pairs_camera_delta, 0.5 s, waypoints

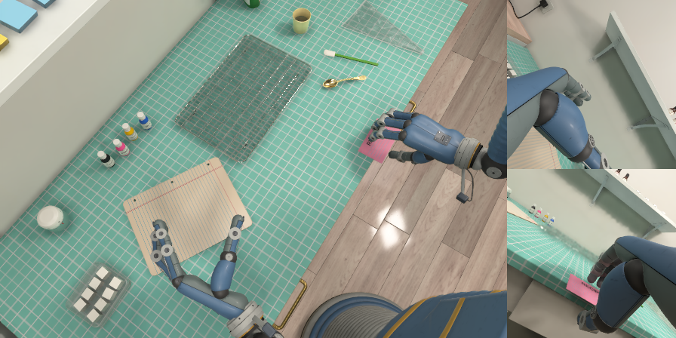R 421 -78 1209, -41 1 91, -72 -62 -31, 71, tips 26 25 198, 37 121 199, 7 122 199, -22 123 194. L -128 135 890, -7 -96 27, 100 -7 2, 154, tips 26 17 196, 37 -167 199, 7 -168 200, -22 -169 194. Camera 2073, -4 -37 -93

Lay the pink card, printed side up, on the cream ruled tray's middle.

R: position x=+13 y=+2 z=+4 rotation rx=+11.7 ry=-18.4 rz=+6.2 grip=-27 thumb thumb_x=+0 thumb_y=+13 thumb_z=+0 index index_x=+0 index_y=-13 index_z=+0 middle middle_x=+0 middle_y=-12 middle_z=+0 ring ring_x=+0 ring_y=-15 ring_z=+0 | L: position x=+0 y=+0 z=+0 rotation rx=+0.2 ry=+0.0 rz=-0.1
